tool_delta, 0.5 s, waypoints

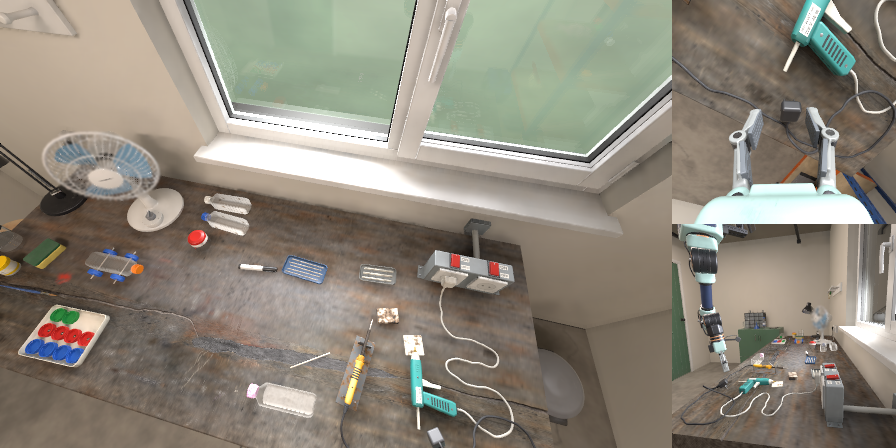R 222 750 -145, 3 98 18, 92 -9 38, 56. Base. Camera 846, 0 84 54, 100 0 0

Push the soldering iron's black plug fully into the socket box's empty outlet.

R479522502506494533500 B500500500
